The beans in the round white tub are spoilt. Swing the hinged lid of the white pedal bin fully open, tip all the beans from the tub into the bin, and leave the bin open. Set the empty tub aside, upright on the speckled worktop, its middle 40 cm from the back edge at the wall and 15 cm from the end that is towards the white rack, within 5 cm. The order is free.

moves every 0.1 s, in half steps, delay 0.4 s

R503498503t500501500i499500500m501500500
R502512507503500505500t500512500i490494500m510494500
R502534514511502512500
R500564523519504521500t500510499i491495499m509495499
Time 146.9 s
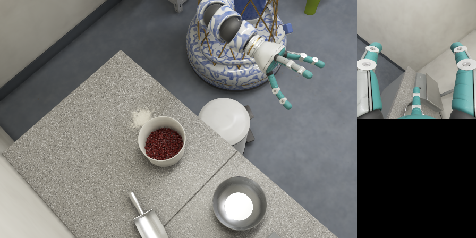C567 R567761383576507435438477425142t500418647i571541647m429541647e515804475

R500588531526506529500t500507499i491495499m509495499
R500610538530508532500t500506500i490494500m510495500
R500624544532510534500t500505500i490494500m510494500
R500632551532512531500t500506500i495497500m505497500
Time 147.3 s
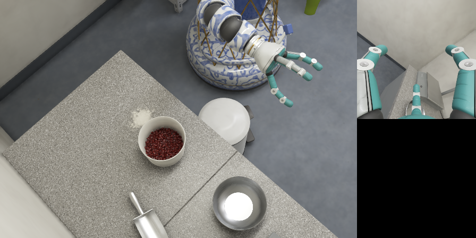C567 R567764384575511435438477425125t500429647i561535647m439535647e515804476

R502638555530514529500t500507500i496498500m504497500
R502640558528514525500i499500500m501500500e513550557
R502640561522514523500t500504501i488493500m512493500e510558564
R500638564519514521500t500502500i499499500m501499500e506564572
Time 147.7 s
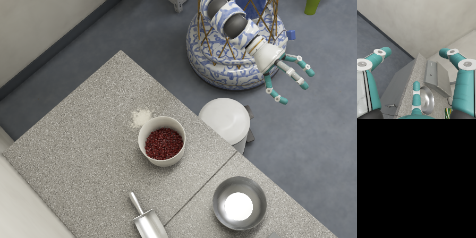C567 R566783391568535435438479424101t500438646i549528647m451529647e517808481

R500638567516514518500t500502500i497498500m503498500e505570583
R500638567514514514500t500502500i504502500m496502500
R499640568511514512500t500501500m497502500
R496638572508512509500
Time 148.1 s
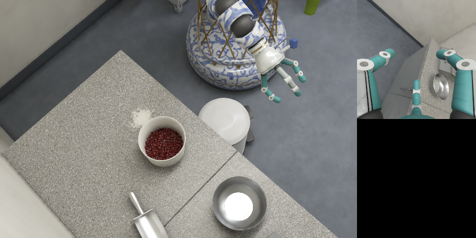C567 R566806399558551436435482426087t500444647i543525647m457525647e519816491

R495636573507512508500
R492636576505510507500
R491632575502510507500e482570609
R490636579502508507500e476570612
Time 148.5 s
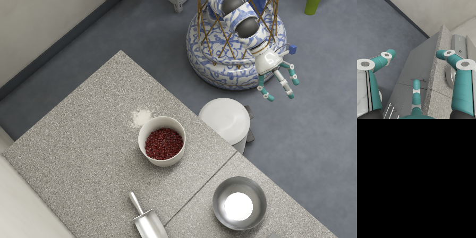C567 R566827409550558436431482430092t500446647i546526647m454527647e520827505

R488632578501508506500e474566612
R487636582
R486632581500506503500
R485636583500506503500
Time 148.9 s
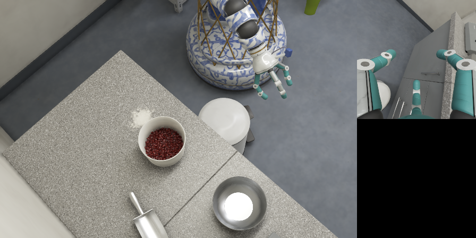C567 R564848420544561435428481433092t500446647i546527647m453527647e518838521

R483632581497506503500
R482634583e469550609
R481632585499504502500e466546606
R479628583497504500500e467542602
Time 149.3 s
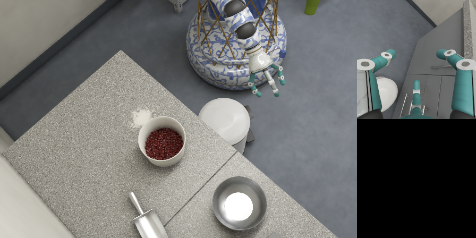C567 R562868432541562433426480436092t500446647i546527647m453527647e515848539

R478630588497504500500e468538600
R478630588497504500500e471536597
R478628588496504499500e470536591
R477626586497504497500
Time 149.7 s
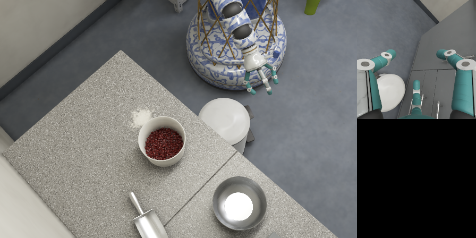C567 R559888444539562432425479438092t500446647i546527647m453527647e510855555

R476630591497504497500
R474626590497506495500
R474624590495506493500
R474624592495508491500
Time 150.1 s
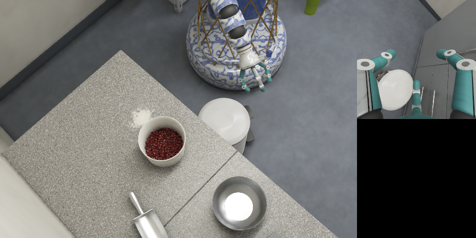C567 R556908457538561430423478439092t500446647i546527647m453527647e506860569

R476618594494510488500
R477612592496514486500
R479598586494516482500
R484574567494514485500
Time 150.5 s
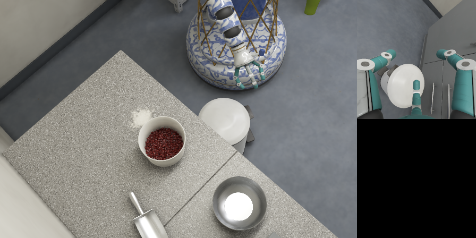C567 R552927471538558428421480442092t500446647i546527647m453527647e501865580

R489548545
hold
hold
hold
